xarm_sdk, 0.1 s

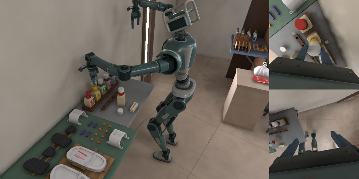R 505 -237 463, 0 0 -100, 0 -100 0, 110. L 565 404 193, 1 1 -100, 72 -69 0, 43. Base. Camera -225 1368 985, 34 -74 -58, -91 -42 1
right.set_servo_cartesian([505.3, -237.0, 462.9, -180.0, 0.0, 0.0])
right.set_gripper_position(850)
left.set_servo_cartesian([565.4, 403.9, 193.3, 179.9, -0.8, 46.1])
left.set_gripper_position(332)
base.move(0.0, 0.0, 0.0)

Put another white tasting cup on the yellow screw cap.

right.set_servo_cartesian([505.2, -237.3, 462.8, -180.0, 0.0, 0.0])
left.set_servo_cartesian([565.0, 403.1, 190.9, 179.9, -0.7, 46.1])
left.set_gripper_position(301)
base.move(0.1, 0.0, 0.0)
